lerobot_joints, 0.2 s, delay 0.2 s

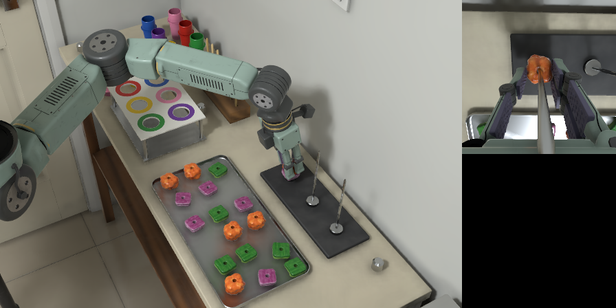R joints -49 100 88 92 91 83 -56, 829 32 64, 24 5 -97, 20 -98 0, 35. Torso joints 605. Base. Camera 421 -857 1049, 21 68 -70, 95 -30 -1
{"j1.pos": -48.8, "j2.pos": 100.0, "j3.pos": 88.1, "j4.pos": 92.0, "j5.pos": 91.3, "j6.pos": 83.4, "j7.pos": -55.6, "grip.pos": 29, "t1.pos": 604.8, "forward.pos": 0.0, "left.pos": 0.0, "turn_left.pos": 0.0}

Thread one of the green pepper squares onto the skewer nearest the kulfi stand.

{"j1.pos": -49.2, "j2.pos": 100.5, "j3.pos": 87.6, "j4.pos": 92.7, "j5.pos": 90.8, "j6.pos": 83.8, "j7.pos": -55.9, "grip.pos": 36, "t1.pos": 604.8, "forward.pos": 0.0, "left.pos": 0.1, "turn_left.pos": 0.0}
